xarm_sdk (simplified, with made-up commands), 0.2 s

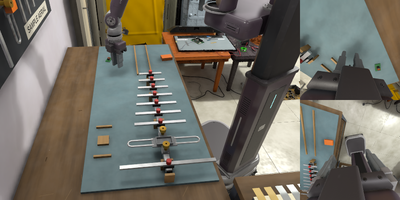R 344 68 260, 0 0 -100, 0 -100 0, 94. L 328 535 77, -2 -2 -100, 95 32 -2, 26. Base. Camera -612 948 667, 65 -42 -63, -53 -85 2
right.set_servo_cartesian([344.2, 67.5, 259.8, 179.9, 0.0, 0.0])
right.set_gripper_position(850)
left.set_servo_cartesian([328.4, 535.4, 76.7, -178.7, 0.5, 108.6])
left.set_gripper_position(239)
base.move(0.0, 0.0, 0.0)

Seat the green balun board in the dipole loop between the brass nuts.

right.set_servo_cartesian([344.3, 67.3, 259.7, 179.9, 0.1, 0.0])
left.set_servo_cartesian([396.2, 526.6, 71.3, -179.1, 0.4, 121.1])
base.move(-0.1, 0.0, 0.0)
